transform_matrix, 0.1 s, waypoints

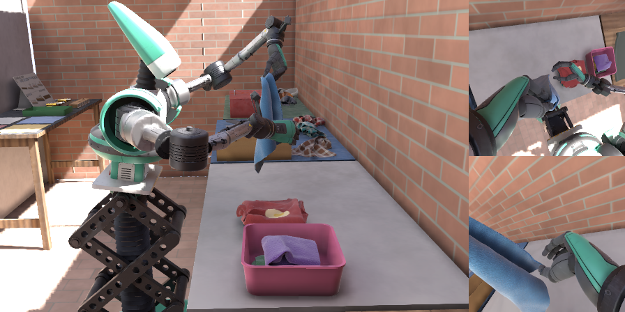R 514 14 251, 5 90 -44, 100 -2 8, 21, tips 15 29 124, 21 65 125, 4 65 125, -12 66 122, -28 68 109. L 462 116 434, -63 -56 -54, -68 6 73, 0, tips 17 -46 124, 23 -54 127, 5 -48 125, -12 -47 121, -28 -48 109. Base. Camera 348 -1543 600, 0 96 -27, 100 0 -2
right matrix: -0.065 0.997 0.050 0.514 0.440 -0.016 0.898 0.014 0.896 0.080 -0.437 0.251; gripper: 0.021; thumb: 0.015 0.029 0.124; index: 0.021 0.065 0.125; middle: 0.004 0.065 0.125; ring: -0.012 0.066 0.122; little: -0.028 0.068 0.109
left matrix: 0.376 -0.677 -0.633 0.462 -0.827 0.063 -0.558 0.116 0.418 0.734 -0.536 0.434; gripper: 0.000; thumb: 0.017 -0.046 0.124; index: 0.023 -0.054 0.127; middle: 0.005 -0.048 0.125; ring: -0.012 -0.047 0.121; little: -0.028 -0.048 0.109
base: 0.000 0.000 0.000

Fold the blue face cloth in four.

right matrix: -0.065 0.996 0.056 0.513 0.450 -0.020 0.893 0.013 0.891 0.083 -0.447 0.251; gripper: 0.022; thumb: 0.015 0.028 0.124; index: 0.021 0.064 0.125; middle: 0.004 0.066 0.125; ring: -0.012 0.065 0.122
left matrix: 0.387 -0.679 -0.624 0.462 -0.821 0.054 -0.568 0.116 0.419 0.732 -0.536 0.434; thumb: 0.020 -0.080 0.103; index: 0.018 -0.027 0.114; middle: 0.005 -0.039 0.119; ring: -0.012 -0.048 0.122; little: -0.027 -0.049 0.109
base: 0.000 0.001 0.000
